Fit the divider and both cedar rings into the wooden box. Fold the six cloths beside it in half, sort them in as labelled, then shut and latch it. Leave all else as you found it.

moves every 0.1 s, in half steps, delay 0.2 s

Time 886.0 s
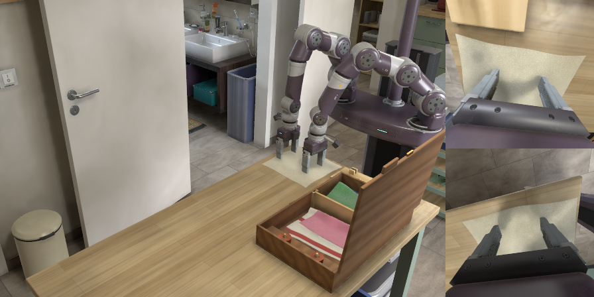C528 R570735671500600500576500565082e583610680 L593735643500600500424500436083e628618643

R503506501 L503506501
R503506501 L502506499
R502506499 L502506499
R504506498 L502506499
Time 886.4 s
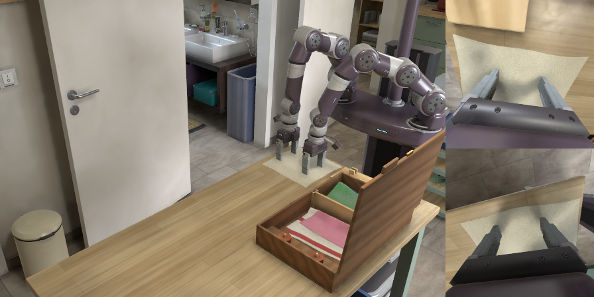C528 R570737671500600500576500565082e582611679 L594737643500600500424500436083e628619643

R503498501 L502498499
R503496501
hold
L503498501
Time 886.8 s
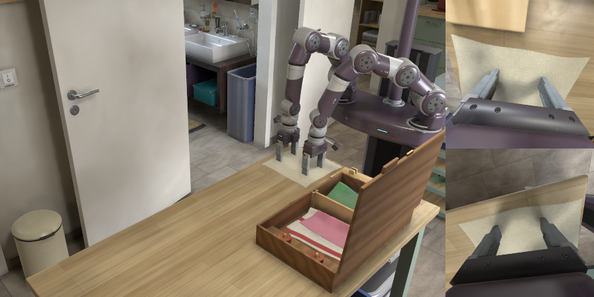C528 R570738671500600500576500565082e582612679 L593737643500600500424500436083e627619643

hold
hold
hold
L503500501
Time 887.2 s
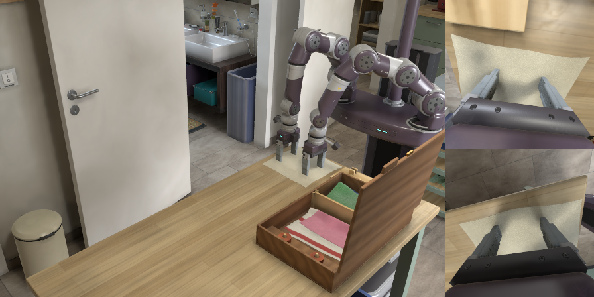C528 R570738671500600500576500565082e582611679 L593737643500600500424500436083e628619643

R503502501 L503502501
L503504501
R502502499
R502504499
hold
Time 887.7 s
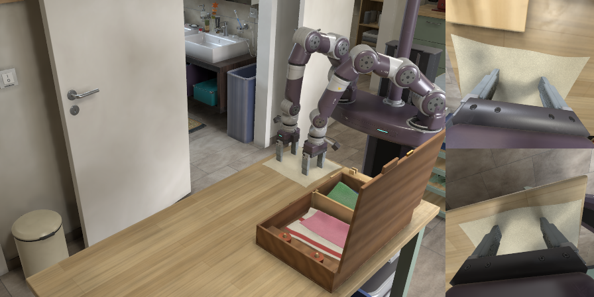C528 R570738671501600500576500565082e582612679 L593737643500600500423500436082e627619643

hold
R502502499
hold
R502502499498502501490 L502504499501500502491
hold
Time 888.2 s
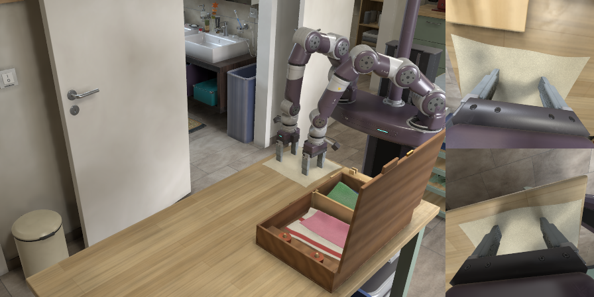C528 R570738671501600500576499565082e582612679 L593738643501600500423500436083e627620643

hold
R502500499 L504504500498500501500
hold
R502502499
